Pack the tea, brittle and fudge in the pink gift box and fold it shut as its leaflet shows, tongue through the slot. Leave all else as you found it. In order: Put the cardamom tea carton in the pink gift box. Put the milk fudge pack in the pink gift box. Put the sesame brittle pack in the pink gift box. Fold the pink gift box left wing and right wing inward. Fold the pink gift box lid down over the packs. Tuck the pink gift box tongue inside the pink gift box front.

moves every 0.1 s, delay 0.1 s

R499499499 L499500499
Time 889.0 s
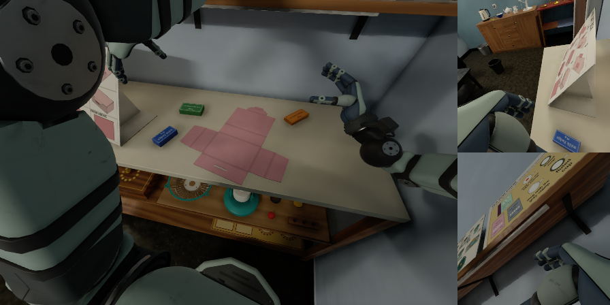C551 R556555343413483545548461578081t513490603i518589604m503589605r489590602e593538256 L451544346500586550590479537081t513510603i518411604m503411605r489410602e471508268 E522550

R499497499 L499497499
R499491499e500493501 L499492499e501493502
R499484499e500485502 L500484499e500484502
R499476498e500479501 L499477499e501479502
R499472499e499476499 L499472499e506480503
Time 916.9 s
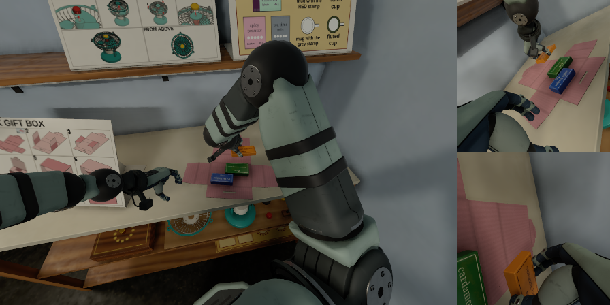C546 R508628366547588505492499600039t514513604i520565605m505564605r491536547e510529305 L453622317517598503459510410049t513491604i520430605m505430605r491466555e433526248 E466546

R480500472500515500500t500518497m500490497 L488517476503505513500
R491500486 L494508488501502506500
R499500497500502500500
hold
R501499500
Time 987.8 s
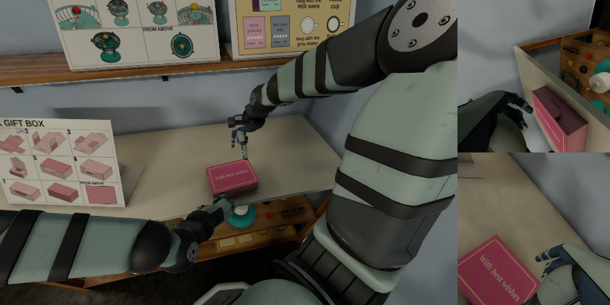C546 R508603345495593463465533588061t513489603i513589604m505537562r491533555e543510285 L490617306476562574404496473042t512498598i513424599m506463562r492466555e426537256 E466546

hold
hold
hold
hold
hold
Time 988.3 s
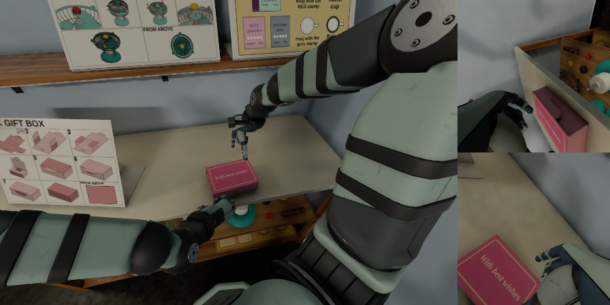C546 R508602345495593463465533588061t513489603i513589604m505537562r491533555e543509285 L490617306476562574404496473042t512498598i513424599m506463562r492466555e426536256 E466546

hold
hold
hold
hold
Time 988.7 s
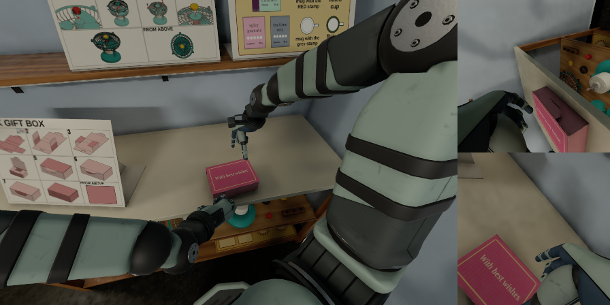C546 R508602345495593463465533588061t513489603i513589604m505537562r491533555e543509285 L490617306476562574404496473042t512498598i513424599m506463562r492466555e426536256 E466546

hold
hold
hold
hold
hold
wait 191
done
